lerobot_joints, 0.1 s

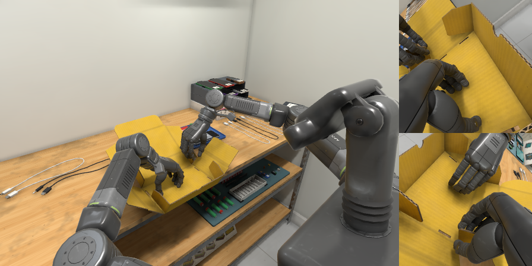R joints 113 27 -92 58 127 -76 -60, 633 -110 878, 0 0 -100, 2 100 0, 18, tips 16 28 124, 21 59 125, 4 63 125, -12 63 122, -27 58 109. L joints 98 27 -72 76 105 -76 -43, 583 47 837, 1 0 -100, -1 100 0, 54, tips 16 -13 124, 20 -81 125, 4 -82 125, -12 -84 122, -27 -82 111. Torso joints 132. Base. Camera 53 392 1384, 66 -59 -47, -66 -75 3
{"right_j1.pos": 113.0, "right_j2.pos": 26.7, "right_j3.pos": -91.9, "right_j4.pos": 57.9, "right_j5.pos": 126.8, "right_j6.pos": -76.3, "right_j7.pos": -59.9, "right_grip.pos": 19, "right_thumb_x.pos": 15.5, "right_thumb_y.pos": 28.3, "right_thumb_z.pos": 124.4, "right_index_x.pos": 20.8, "right_index_y.pos": 59.4, "right_index_z.pos": 125.3, "right_middle_x.pos": 3.8, "right_middle_y.pos": 63.1, "right_middle_z.pos": 125.3, "right_ring_x.pos": -12.1, "right_ring_y.pos": 63.2, "right_ring_z.pos": 121.6, "right_little_x.pos": -27.4, "right_little_y.pos": 57.9, "right_little_z.pos": 109.4, "left_j1.pos": 97.5, "left_j2.pos": 26.8, "left_j3.pos": -71.6, "left_j4.pos": 75.9, "left_j5.pos": 104.7, "left_j6.pos": -75.6, "left_j7.pos": -43.0, "left_grip.pos": 56, "left_thumb_x.pos": 16.0, "left_thumb_y.pos": -13.3, "left_thumb_z.pos": 124.1, "left_index_x.pos": 20.4, "left_index_y.pos": -81.4, "left_index_z.pos": 124.8, "left_middle_x.pos": 3.8, "left_middle_y.pos": -82.3, "left_middle_z.pos": 124.7, "left_ring_x.pos": -12.2, "left_ring_y.pos": -84.1, "left_ring_z.pos": 121.6, "left_little_x.pos": -26.5, "left_little_y.pos": -82.0, "left_little_z.pos": 111.0, "t1.pos": 132.3, "forward.pos": 0.0, "left.pos": 0.0, "turn_left.pos": 0.0}

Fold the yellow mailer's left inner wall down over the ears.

{"right_j1.pos": 113.2, "right_j2.pos": 26.3, "right_j3.pos": -91.8, "right_j4.pos": 57.4, "right_j5.pos": 126.8, "right_j6.pos": -76.5, "right_j7.pos": -59.9, "right_grip.pos": 9, "right_thumb_x.pos": 14.5, "right_thumb_y.pos": 33.3, "right_thumb_z.pos": 124.4, "right_index_x.pos": 20.8, "right_index_y.pos": 54.4, "right_index_z.pos": 125.3, "right_middle_x.pos": 3.8, "right_middle_y.pos": 58.1, "right_middle_z.pos": 125.3, "right_ring_x.pos": -12.1, "right_ring_y.pos": 58.2, "right_ring_z.pos": 121.6, "right_little_x.pos": -27.9, "right_little_y.pos": 53.8, "right_little_z.pos": 109.4, "left_j1.pos": 96.9, "left_j2.pos": 26.5, "left_j3.pos": -72.8, "left_j4.pos": 75.8, "left_j5.pos": 103.6, "left_j6.pos": -75.9, "left_j7.pos": -43.1, "left_grip.pos": 58, "left_thumb_x.pos": 15.5, "left_thumb_y.pos": -12.0, "left_thumb_z.pos": 124.2, "left_index_x.pos": 21.2, "left_index_y.pos": -82.4, "left_index_z.pos": 125.6, "left_middle_x.pos": 3.9, "left_middle_y.pos": -83.1, "left_middle_z.pos": 125.6, "left_ring_x.pos": -12.3, "left_ring_y.pos": -83.9, "left_ring_z.pos": 121.6, "left_little_x.pos": -27.9, "left_little_y.pos": -85.6, "left_little_z.pos": 108.9, "t1.pos": 131.4, "forward.pos": 0.0, "left.pos": 0.0, "turn_left.pos": 0.0}
